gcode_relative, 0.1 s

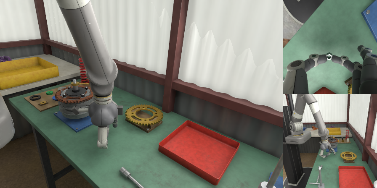R 419 -93 780, 4 7 -100, 62 78 8, 11, tips 0 -20 159, 30 95 176, 0 15 160, -30 95 177. Base. Camera 140 -581 1243, 61 66 -44, 75 -66 5

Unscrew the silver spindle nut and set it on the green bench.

G91 G1 X-0.3 Y-0.4 Z-6.1 A0.0 B0.0 C0.0 S0.0
